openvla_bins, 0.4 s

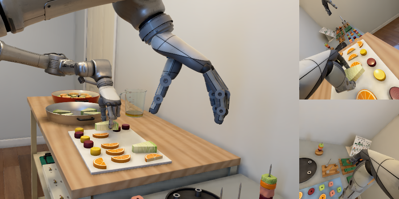R 69 21 518, -7 98 19, 96 11 -25, 104, tips 9 -10 133, 25 112 135, 7 113 135, -11 113 131. L -166 94 1061, -6 98 19, -57 -19 80, 24, tips 14 -23 134, 16 -78 135, 7 -47 74, -11 -44 66. Base. Camera 385, 7 -98 -19

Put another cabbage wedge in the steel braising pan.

128 128 128 128 128 128 255 128 128 128 128 128 128 128 128 128 128 128 128 94 98 183 131 74 117 22 128 128 128 128 128 128 128 128 124 128 127 125 128 128 128
